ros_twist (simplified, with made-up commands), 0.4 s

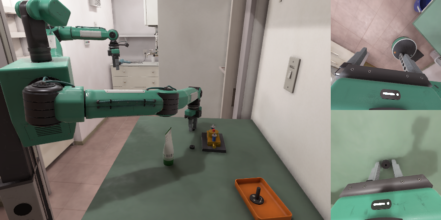R 743 5 1021, 0 -1 -100, 88 48 0, 35. L 418 526 1319, 0 0 -100, 0 -100 0, 110. Base. Camera 189 -931 1546, 35 86 -36, 92 -38 -1

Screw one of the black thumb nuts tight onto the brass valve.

right_twist: {linear: {x: 0.000, y: 0.000, z: -0.001}, angular: {x: 0.00, y: 0.01, z: -0.01}}
right_gripper: {position: 0.001}
left_twist: {linear: {x: 0.000, y: 0.000, z: 0.000}, angular: {x: 0.00, y: 0.00, z: 0.00}}
left_gripper: {position: 0.110}
cmd_vel: {linear: {x: 0.000, y: 0.000}, angular: {z: 0.000}}
